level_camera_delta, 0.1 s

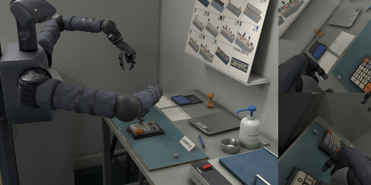R 8 737 1545, -4 99 13, -34 -14 93, 9, tips 16 31 124, 15 67 125, 6 44 74, -10 41 66, -22 39 59. L -59 570 1815, -8 100 0, -100 -8 -2, 11, tips 15 -28 125, 15 -65 126, 6 -44 74, -10 -40 66, -21 -39 59. Base. Camera 793, 0 36 93, 100 -1 0

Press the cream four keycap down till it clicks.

R499503500500499501508t499493501i500499499m500500500r500500499l500500500 L502501501500500500499t500500500i500500500m500500500r500500500l500500500 B500500500
